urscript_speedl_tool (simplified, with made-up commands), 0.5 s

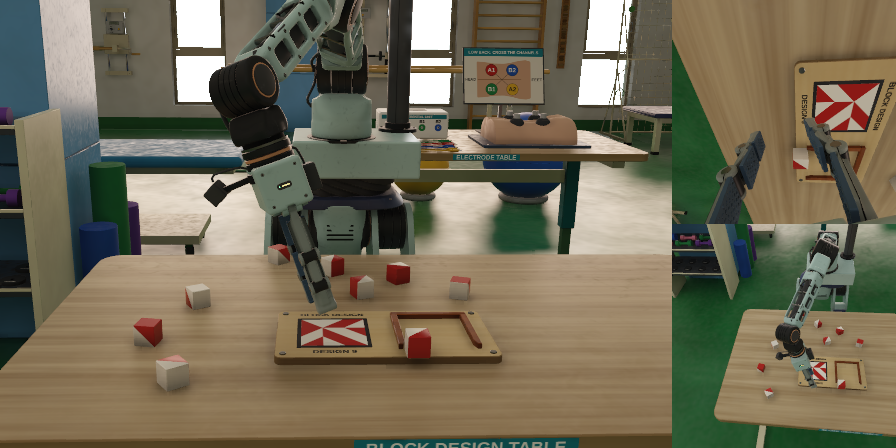R -21 332 905, 33 94 -6, -22 14 96, 56. Base. Camera 446, 0 26 97, 100 -1 0

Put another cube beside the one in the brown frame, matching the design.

speedl(in_tool([0.232, 0.007, -0.046, -0.12, 0.80, -0.56]), a=5)
rq_move(151)
set_base([0.000, 0.000, 0.000])
